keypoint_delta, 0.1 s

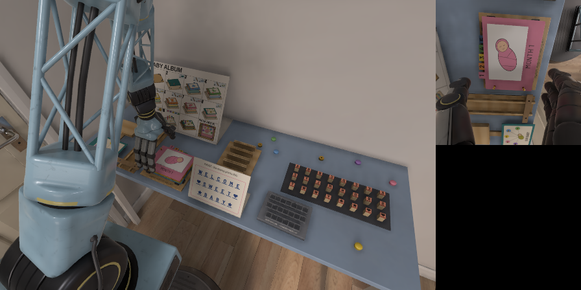R -261 656 600, 1 100 -1, -43 -1 -90, 152, tips 0 -92 176, 30 89 178, 0 89 178, -30 89 178. Base. Camera 1540, -3 73 68, 100 4 0

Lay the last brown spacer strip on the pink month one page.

R500494497499500501499501501t500500500i500500500m500500500r500500500 B500500500
